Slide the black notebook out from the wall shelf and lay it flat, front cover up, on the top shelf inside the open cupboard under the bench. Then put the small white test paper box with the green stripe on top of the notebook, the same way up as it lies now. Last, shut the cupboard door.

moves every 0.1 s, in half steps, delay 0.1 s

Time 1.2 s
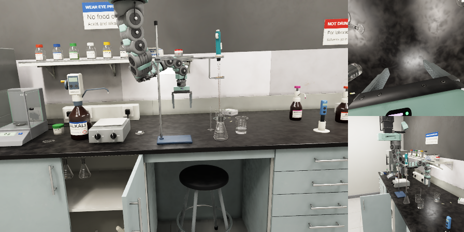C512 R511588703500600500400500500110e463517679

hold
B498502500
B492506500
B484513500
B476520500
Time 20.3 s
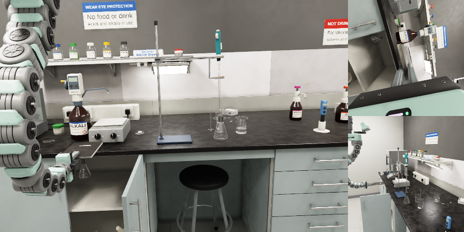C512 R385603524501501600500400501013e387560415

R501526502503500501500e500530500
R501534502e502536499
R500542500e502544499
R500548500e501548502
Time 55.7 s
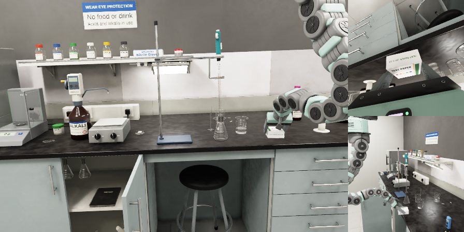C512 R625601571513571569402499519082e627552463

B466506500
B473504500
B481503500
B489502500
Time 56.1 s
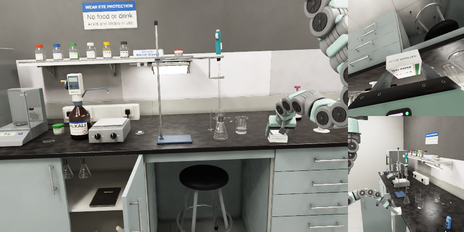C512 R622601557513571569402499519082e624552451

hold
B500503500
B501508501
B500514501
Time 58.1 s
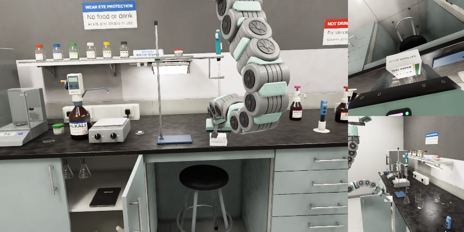C512 R541601555512571569402499517082e540552450

B498572502
B498573502
B499574502
B499574502
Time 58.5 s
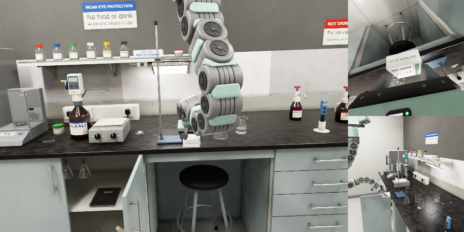C512 R508601555511571569401499517082e508552449

B498574502
B498574502
B498573502
B498572502
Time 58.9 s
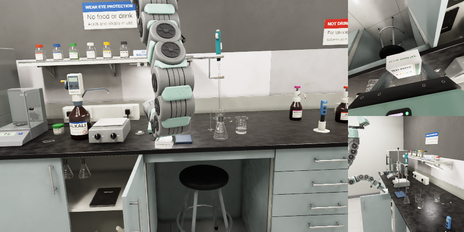C512 R475601554511571570401499516082e476552449

B498570501
B499569501
B499567502
B498564502
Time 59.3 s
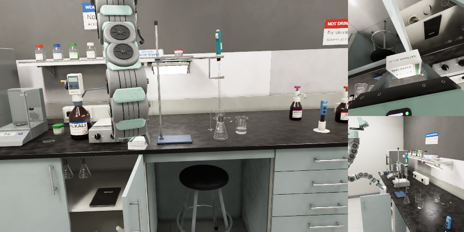C512 R444601554511571570401499516082e445552448

B498561502
B499558501
B499555501
B499552501
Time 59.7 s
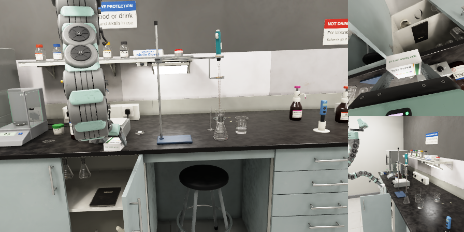C512 R416601553510571570401499515082e419552448

B499548501
B499544501
B499539501
B499535501
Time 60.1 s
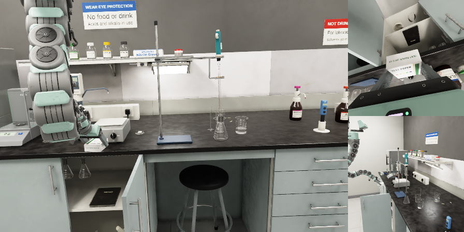C512 R396601552510571570401499515082e400552447

B499530501
B499526501
B499521501
B500516500
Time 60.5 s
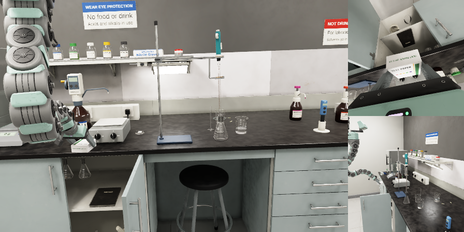C512 R382601552510571570401499515082e388552446

B500511500
B500506500
hold
hold
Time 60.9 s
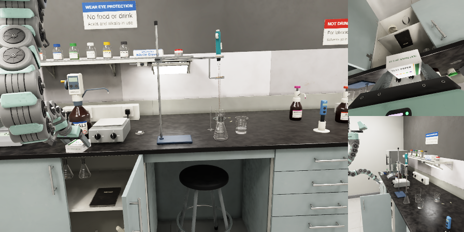C512 R378601552510571570401499515082e385552446

hold
hold
hold
R500504500
R500514500e500514500
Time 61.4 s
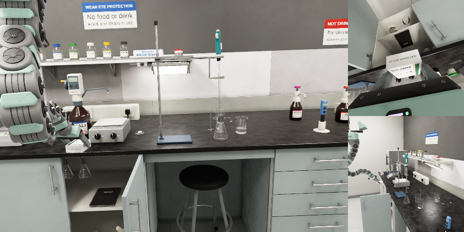C512 R379601552510571570401499515082e385552446

R500524500e500526500
R500534500e500536500
R500542500e500540500
R500552500e499544498
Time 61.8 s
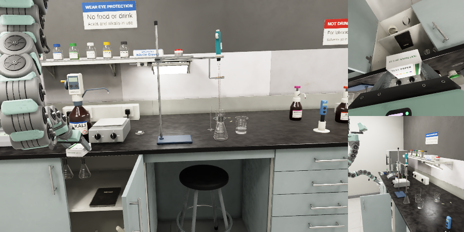C512 R378608552510571570401499515082e385559446

R500550500e499544498
R500542500e500542500
R500538500e500542500
R500540500e500542500
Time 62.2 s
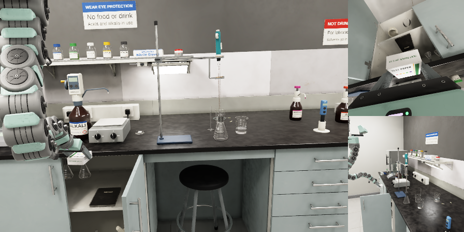C512 R379618552510571570401499515082e385568446

R500544500e500542500
R500540500e500540500
R500538500e500540500
R500536500e500540500
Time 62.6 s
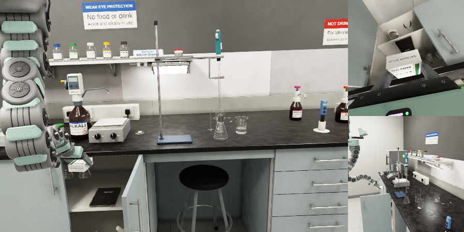C512 R379627552510571570401499515082e385577446

R500540500e500542500
R500544500e500544500
R500546500e500544500
R500540500e500542500
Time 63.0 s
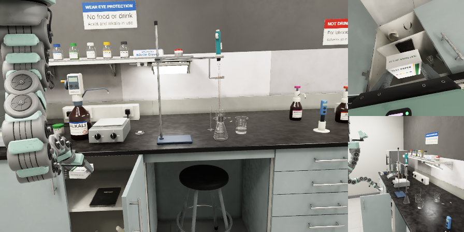C512 R379636552510571570401499515082e385586446

R500540500e500542500
R500542500e500544500
R500544500e500544500
R500542500e500544500
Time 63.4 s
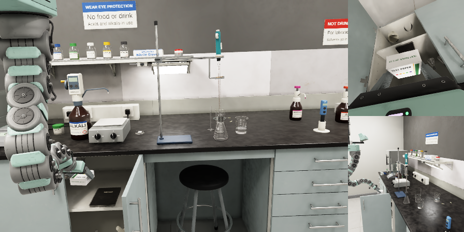C512 R378645552510571570401499515082e384595446

R500544500e500544500
R500544500e500544500
R500540500e502542499
R500530500e503538501
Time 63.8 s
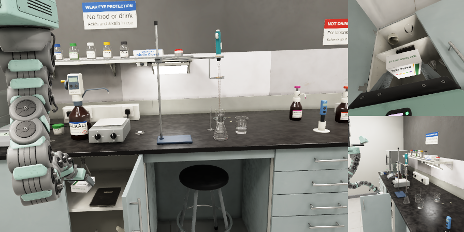C512 R378654552510571570401499515082e385604446

R500520500e503526501
Re500512500
hold
hold
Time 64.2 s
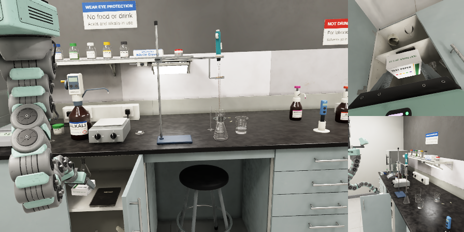C512 R378656552510571570401499515082e385608446

R503512508
R504522518500498500500
R507536531500494500500
R510548545500492500500
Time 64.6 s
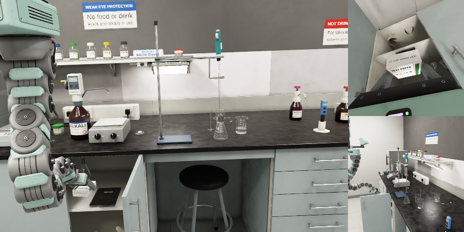C512 R379661555509571570401500513082e385610449

R513562561502490499500
R516574569500490500500
R517578572500488500500
R517574577500490500500
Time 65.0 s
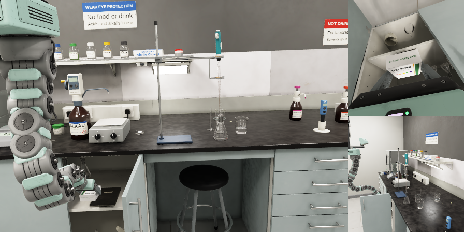C512 R383676569504571570400500506082e391616463

R513564578500492500500
R508554582500494500500
R503544590500496500500
R499538598
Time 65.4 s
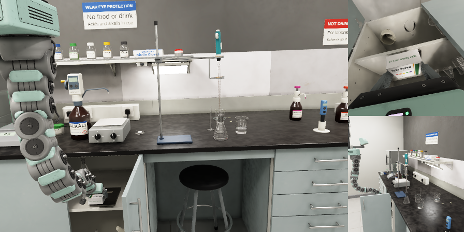C512 R385688586501571571400500501082e394619481

R497534599
R496532597
R498532588
R496530582500498500500
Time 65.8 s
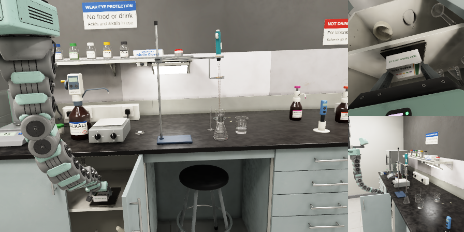C512 R385696606501571571400500501082e390619504

R496528565
R497526546
R497524527
R500518517
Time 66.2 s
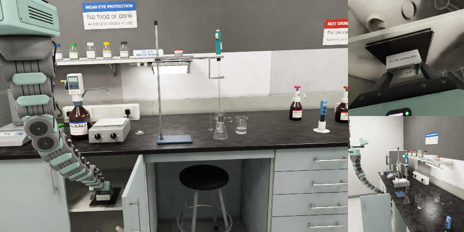C512 R385701616500571571400500500082e384616519

R499512509
R499510503
hold
hold
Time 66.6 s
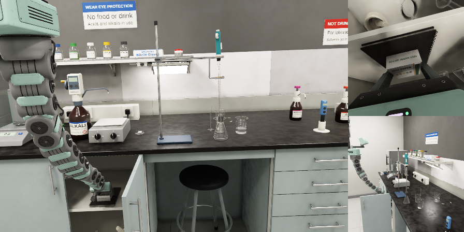C512 R385703617500571571400500500082e383616522

hold
R500500500
hold
hold
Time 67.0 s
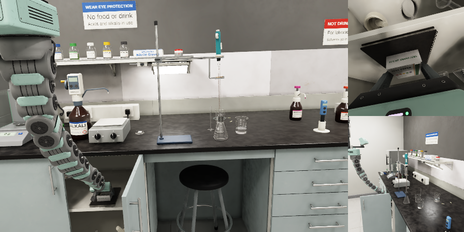C512 R385703617500571571400500500082e383616522

R500500500
R500500500500500500527
hold
hold
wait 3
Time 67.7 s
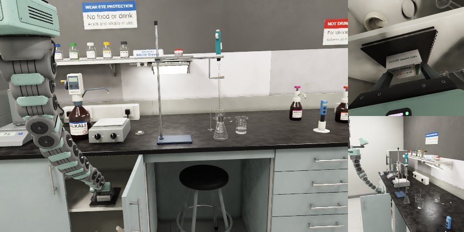C512 R385703617500571571400500500090e383616522

hold
hold
hold
R500502489
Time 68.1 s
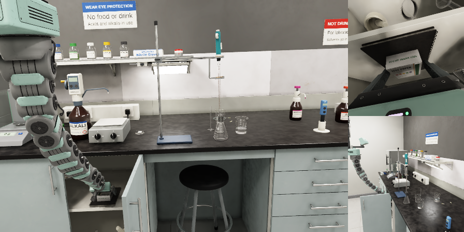C512 R385703617500571571400500500109e383616522

R501496485
R499486475
R500474470
R500470458
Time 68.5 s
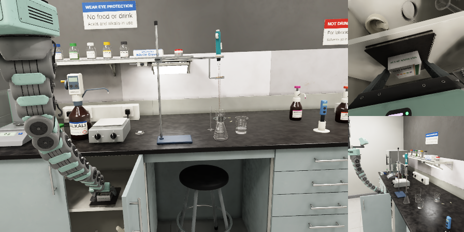C512 R385701613500571570400500500109e387617514

R501466442
R500460428500502500460
R499456409500502500460
R500450400501500502460
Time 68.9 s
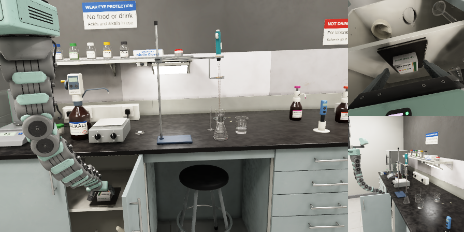C512 R385693600501571570400501501109e393619495

R501442397
R502428404503500501460
R501416413502500499460
R501408419501500502460
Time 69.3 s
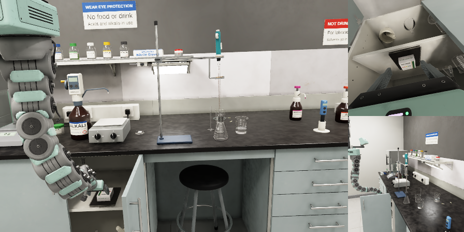C512 R385679580501571571400501501085e399614473

R502410427501500502460
R502422434500500500460
R498440452500500500460
R499462468501500502460
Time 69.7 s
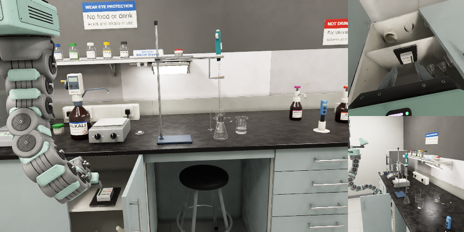C512 R385662564501571570400501501049e403606459

R500478489503500501460
R502494495500500500465
hold
hold
